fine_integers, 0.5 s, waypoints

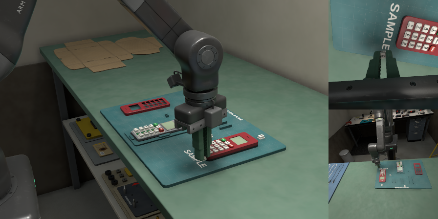R 525 -42 46, 0 0 -100, 93 36 0, 9. Base. Camera 197 -777 507, 29 87 -40, 94 -35 -6
52478,-4220,4581,-17748,-25917,-63,920,0,0,0

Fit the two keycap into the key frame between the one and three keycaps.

49565,9941,4914,-20189,-24087,-54,789,-17,-14,0
